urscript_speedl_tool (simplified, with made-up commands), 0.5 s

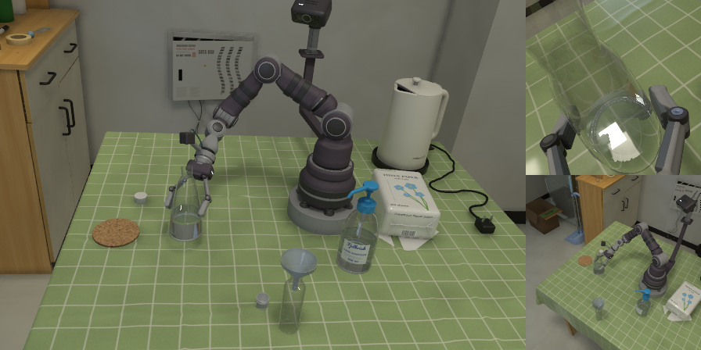R -111 580 837, -24 56 -79, -96 -1 28, 62. Camera 680, 4 50 86, 100 -9 0

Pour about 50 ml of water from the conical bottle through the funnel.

speedl(in_tool([0.104, -0.111, 0.101, 0.18, 0.05, -0.56]), a=5)
rq_move(108)
